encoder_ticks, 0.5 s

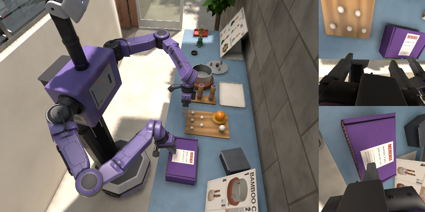R joints 67 43 97 113 -104 -92 2, 521 -112 126, 43 5 -90, 89 11 43, 0. L joints 91 43 86 98 -57 -88 86, 527 113 202, 3 -26 -97, 11 -96 26, 94. Torso joints 823. Base. Camera 625 -560 1042, -22 60 -77, 95 30 -4
2814,2542,3152,3335,860,1005,2073,0,3086,2537,3027,3159,1404,1051,3025,94,823,0,0,2048

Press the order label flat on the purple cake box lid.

2832,2507,3152,3259,948,990,2029,0,3086,2537,3027,3158,1405,1052,3024,94,823,0,0,2048
